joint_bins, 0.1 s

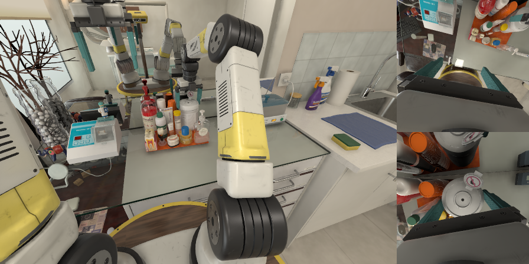R joints 9 38 12 70 -16 63 -4, 740 -204 149, 17 3 -98, 17 -99 0, 107. L joints -21 11 0 72 -9 100 19, 508 69 410, 0 0 -100, 0 -100 0, 110. Camera -51 -25 520, 79 -23 -57, -28 -96 0

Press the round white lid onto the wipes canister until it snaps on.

128 128 128 127 128 129 128 255 128 128 128 128 128 128 128 255
